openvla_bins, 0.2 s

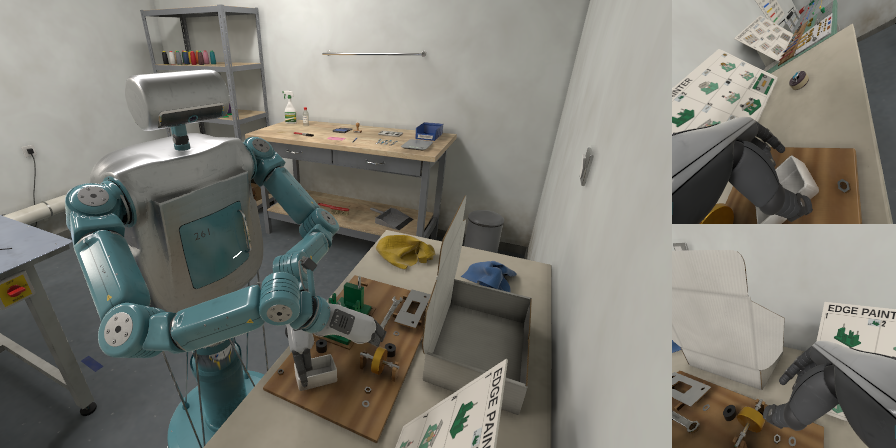R 61 222 756, 30 46 84, 89 19 -42, 22, tips 15 21 125, 15 72 125, 6 44 74. L -80 320 836, 2 89 45, -29 -43 86, 48, tips 15 -4 124, 15 -89 125, 6 -44 74. Base. Camera 721, -2 -89 -45

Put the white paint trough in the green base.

128 128 128 128 128 128 56 128 128 128 128 128 128 128 128 128 128 134 131 128 128 128 126 128 128 128 128 128 128 128 128 128 128 128 128
